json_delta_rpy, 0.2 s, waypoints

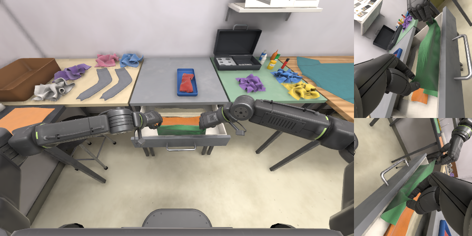R 477 -126 803, 38 0 -93, -11 99 -4, 0, tips 12 34 103, 15 45 104, 5 38 52, -9 36 47, -18 35 43. L 474 90 816, 27 0 -96, -63 76 -18, 0, tips 13 -34 103, 14 -47 104, 5 -38 53, -9 -36 47, -18 -35 43. Base. Head 0 49. Camera 131 0 1268, 66 0 -75, 0 -100 0

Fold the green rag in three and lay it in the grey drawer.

{"right": {"position": {"x": 0.9, "y": -0.1, "z": -12.6}, "thumb": {"thumb_x": 2.1, "thumb_y": 11.5, "thumb_z": -4.7}, "index": {"index_x": 1.5, "index_y": -11.3, "index_z": -5.0}, "middle": {"middle_x": 0.0, "middle_y": 0.0, "middle_z": -0.1}, "ring": {"ring_x": -0.2, "ring_y": 0.2, "ring_z": -0.3}, "little": {"little_x": 0.6, "little_y": -0.8, "little_z": 0.6}}, "left": {"position": {"x": -0.1, "y": -0.1, "z": -11.6}, "thumb": {"thumb_x": 0.9, "thumb_y": -12.2, "thumb_z": -4.9}, "index": {"index_x": 2.0, "index_y": 12.1, "index_z": -4.9}, "middle": {"middle_x": 0.0, "middle_y": 0.0, "middle_z": -0.1}, "ring": {"ring_x": -0.3, "ring_y": 0.6, "ring_z": -0.3}, "little": {"little_x": 0.5, "little_y": 0.1, "little_z": 0.5}}}
